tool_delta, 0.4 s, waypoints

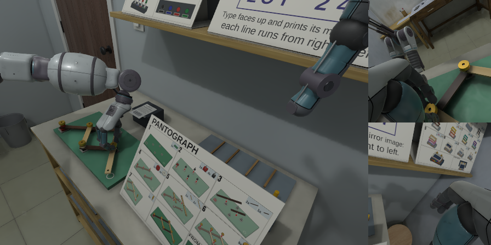R 193 87 174, 0 100 -1, 100 0 7, 119, tips 21 -14 152, 30 130 154, 6 130 155. L -254 541 603, 2 100 -1, 45 0 89, 16, tips 22 -39 153, 33 -76 154, 9 -77 154. Base. Camera 609, 3 58 81, 100 -6 0

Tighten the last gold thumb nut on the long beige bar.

R500499500t500500500m500500500 L501500501500502501485t500489497i499506498m500504498 B500500500
